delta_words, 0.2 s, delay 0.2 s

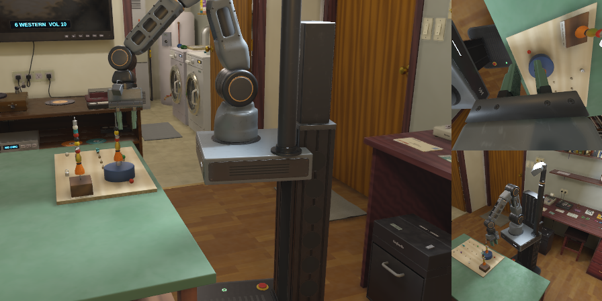R -284 324 1306, 6 97 -25, -98 1 -20, 27. Base. Camera 516, 0 29 96, 100 0 0

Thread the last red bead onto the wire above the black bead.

R right 2 down 91 near 4 tipaway 10 cw 3 tipleft 2
